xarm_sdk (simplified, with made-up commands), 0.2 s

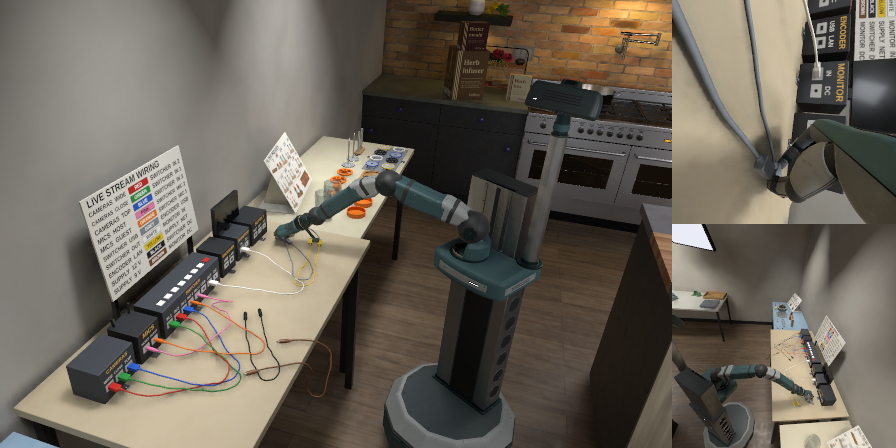R 385 -722 864, -25 -66 -71, 93 -36 0, 6, tips 15 32 124, 15 62 126, 7 44 74. Base. Camera 1528 980 2043, -57 -67 -48, -77 63 3
arm.set_servo_cartesian([385.3, -722.1, 863.7, 179.9, 44.9, 68.8])
arm.set_gripper_position(52)
arm.move_thumb(15.1, 31.9, 124.4)
arm.move_index(15.3, 61.5, 125.6)
arm.move_middle(6.6, 44.0, 73.9)
base.move(0.0, 0.0, 0.0)

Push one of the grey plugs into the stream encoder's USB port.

arm.set_servo_cartesian([385.3, -722.2, 863.6, 179.9, 44.9, 68.8])
arm.set_gripper_position(0)
arm.move_thumb(16.1, 40.9, 121.4)
arm.move_index(17.3, 52.5, 122.6)
arm.move_middle(6.6, 43.0, 72.9)
